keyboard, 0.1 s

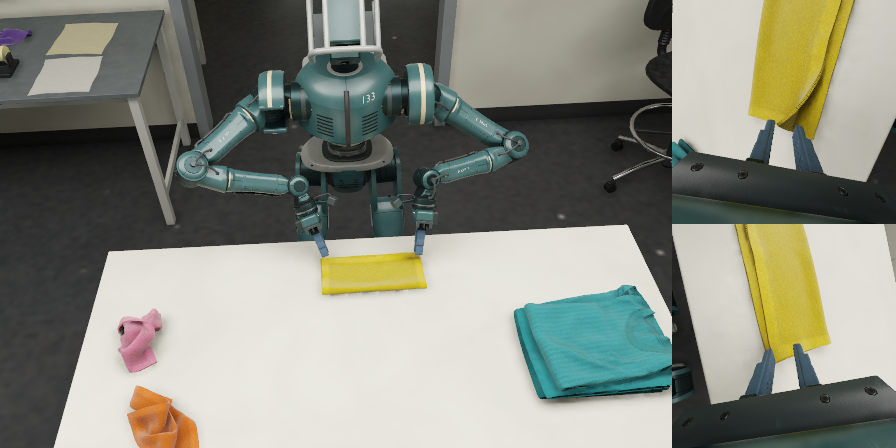R -91 1436 1306, 35 78 -53, 3 -57 -82, 27. L 184 1433 1301, -12 81 -58, -3 58 82, 26. Base. Camera 2281, -3 71 70, 100 4 0

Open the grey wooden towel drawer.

R> a6 r8 w4 i1 L> d5 r8 w3 i1
